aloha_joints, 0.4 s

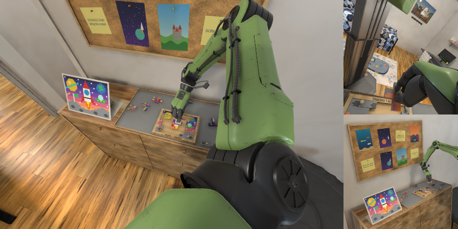R joints -58 130 89 60 40, 388 -342 182, -6 9 -99, -24 97 10, 4, tips 15 37 125, 24 56 125, 6 57 126, -10 40 63. Torso joints 911. Base. Head -40 52. Camera 107 -50 709, 47 -39 -79, -64 -77 0
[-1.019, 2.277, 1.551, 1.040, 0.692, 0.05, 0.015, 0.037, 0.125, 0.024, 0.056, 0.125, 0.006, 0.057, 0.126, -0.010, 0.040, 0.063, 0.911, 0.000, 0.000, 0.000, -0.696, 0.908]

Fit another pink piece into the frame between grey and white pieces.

[-1.013, 2.276, 1.554, 1.043, 0.695, 0.00, 0.014, 0.040, 0.124, 0.024, 0.054, 0.125, 0.006, 0.055, 0.125, -0.010, 0.040, 0.063, 0.875, 0.000, 0.000, 0.000, -0.696, 0.908]
